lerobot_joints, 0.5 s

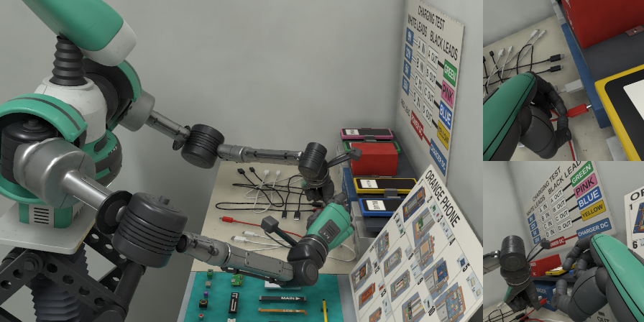R joints 85 36 -112 74 -123 -50 -104, 584 -2 145, -4 98 -20, 75 16 64, 6, tips 17 31 106, 18 62 108, 6 43 74, -10 40 66, -21 39 60. L joints 58 17 -47 71 4 -111 126, 616 229 28, 28 4 -96, 11 -99 -1, 0, tips 15 -39 107, 19 -52 109, 7 -45 63, -10 -44 56, -22 -42 50. Torso joints 230. Base. Camera 503 -1185 714, -8 93 -36, 100 8 -2
{"right_j1.pos": 85.2, "right_j2.pos": 36.3, "right_j3.pos": -112.5, "right_j4.pos": 74.5, "right_j5.pos": -122.8, "right_j6.pos": -49.6, "right_j7.pos": -104.3, "right_grip.pos": 7, "right_thumb_x.pos": 17.5, "right_thumb_y.pos": 31.5, "right_thumb_z.pos": 106.4, "right_index_x.pos": 18.4, "right_index_y.pos": 62.3, "right_index_z.pos": 107.6, "right_middle_x.pos": 6.3, "right_middle_y.pos": 43.3, "right_middle_z.pos": 74.3, "right_ring_x.pos": -9.6, "right_ring_y.pos": 40.1, "right_ring_z.pos": 66.4, "right_little_x.pos": -20.8, "right_little_y.pos": 39.1, "right_little_z.pos": 59.7, "left_j1.pos": 57.6, "left_j2.pos": 17.1, "left_j3.pos": -46.8, "left_j4.pos": 71.3, "left_j5.pos": 3.5, "left_j6.pos": -110.9, "left_j7.pos": 126.0, "left_grip.pos": 0, "left_thumb_x.pos": 15.2, "left_thumb_y.pos": -38.6, "left_thumb_z.pos": 107.2, "left_index_x.pos": 19.0, "left_index_y.pos": -52.0, "left_index_z.pos": 108.9, "left_middle_x.pos": 6.7, "left_middle_y.pos": -45.1, "left_middle_z.pos": 62.6, "left_ring_x.pos": -9.8, "left_ring_y.pos": -43.7, "left_ring_z.pos": 55.9, "left_little_x.pos": -21.8, "left_little_y.pos": -41.9, "left_little_z.pos": 50.5, "t1.pos": 230.0, "forward.pos": 0.0, "left.pos": 0.0, "turn_left.pos": 0.0}

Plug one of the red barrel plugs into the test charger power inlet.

{"right_j1.pos": 85.1, "right_j2.pos": 35.9, "right_j3.pos": -112.6, "right_j4.pos": 73.7, "right_j5.pos": -122.9, "right_j6.pos": -49.9, "right_j7.pos": -103.9, "right_grip.pos": 7, "right_thumb_x.pos": 17.5, "right_thumb_y.pos": 31.4, "right_thumb_z.pos": 106.4, "right_index_x.pos": 18.3, "right_index_y.pos": 62.4, "right_index_z.pos": 107.7, "right_middle_x.pos": 6.2, "right_middle_y.pos": 43.4, "right_middle_z.pos": 74.9, "right_ring_x.pos": -9.7, "right_ring_y.pos": 39.5, "right_ring_z.pos": 66.0, "right_little_x.pos": -20.6, "right_little_y.pos": 39.1, "right_little_z.pos": 59.7, "left_j1.pos": 60.0, "left_j2.pos": 14.6, "left_j3.pos": -46.6, "left_j4.pos": 65.5, "left_j5.pos": 2.9, "left_j6.pos": -109.8, "left_j7.pos": 126.8, "left_grip.pos": 0, "left_thumb_x.pos": 20.3, "left_thumb_y.pos": -59.5, "left_thumb_z.pos": 92.3, "left_index_x.pos": 24.0, "left_index_y.pos": -32.0, "left_index_z.pos": 91.9, "left_middle_x.pos": 6.6, "left_middle_y.pos": -44.8, "left_middle_z.pos": 62.0, "left_ring_x.pos": -9.9, "left_ring_y.pos": -43.7, "left_ring_z.pos": 56.0, "left_little_x.pos": -21.4, "left_little_y.pos": -41.9, "left_little_z.pos": 50.5, "t1.pos": 230.1, "forward.pos": 0.1, "left.pos": 0.0, "turn_left.pos": 0.0}
